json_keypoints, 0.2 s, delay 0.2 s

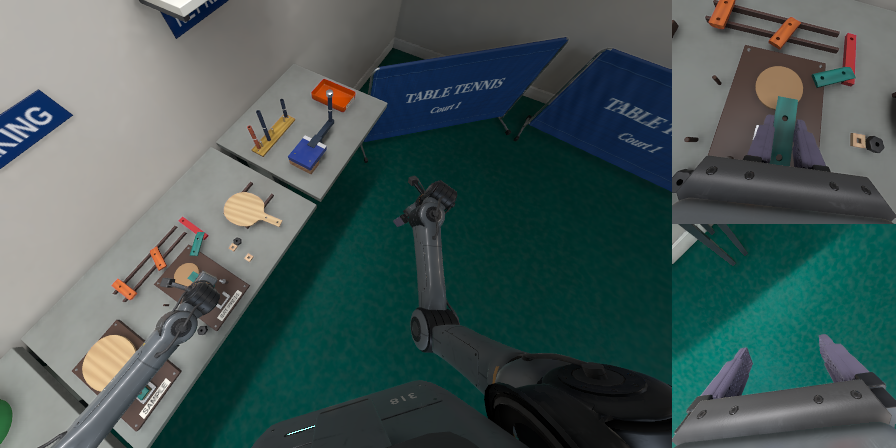R 472 -355 95, 17 9 -98, 37 -93 -2, 94. L 421 421 71, 43 45 -78, 72 -69 0, 29. Base. Camera 214 -14 864, 35 -9 -93, -24 -97 0
{"right": {"points": [452.6, -366.2, 212.9, 451.5, -302.2, 96.4, 493.3, -408.3, 93.6]}, "left": {"points": [369.5, 367.1, 164.6, 439.0, 404.6, 71.0, 403.8, 438.1, 70.9]}, "base": [0.0, 0.0, 0.000]}

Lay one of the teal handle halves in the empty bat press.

{"right": {"points": [452.6, -366.1, 213.0, 451.6, -302.2, 96.5, 493.4, -408.3, 93.8]}, "left": {"points": [325.7, 347.1, 149.7, 385.2, 393.7, 56.0, 370.9, 407.7, 55.9]}, "base": [-0.1, 0.1, 0.000]}
